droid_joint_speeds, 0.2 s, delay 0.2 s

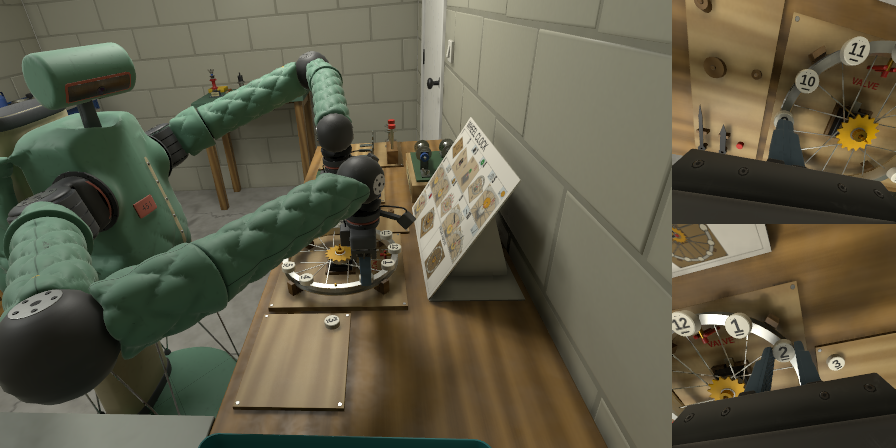R joints 103 53 -97 110 -82 90 -125, 732 -256 59, 0 0 -100, 3 -100 0, 29. L joints 111 28 -102 112 106 -81 82, 664 -24 79, 1 0 -100, 2 -100 0, 0. Torso joints 509. Base. Camera 780 -947 559, -13 87 -48, 99 10 -8

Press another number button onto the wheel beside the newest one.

[0.00, 0.00, 0.00, -0.01, 0.01, 0.00, -0.01, 1.00, 0.00, -0.01, 0.00, -0.01, 0.00, 0.00, -0.01, 1.00, -0.002, 0.000, 0.000, 0.00]
